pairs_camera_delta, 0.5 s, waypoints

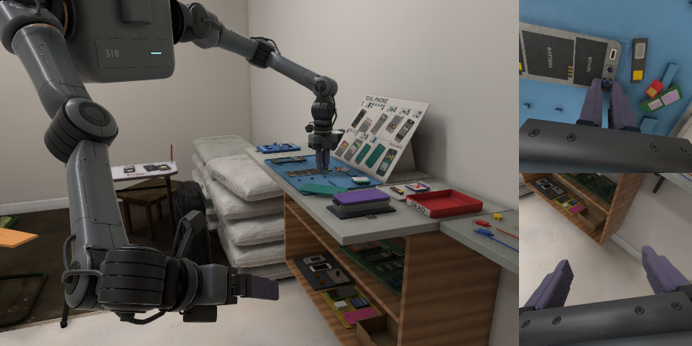R -23 190 602, 61 31 73, 79 -25 -55, 94. L 233 -23 1403, 4 96 28, 96 -11 24, 14. Base. Camera 412, -3 -96 -28

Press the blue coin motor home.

R: position x=+0 y=+0 z=+0 | L: position x=+0 y=+4 z=+4 grip=-14 | base forward=+0 left=+0 turn_left=+0.0
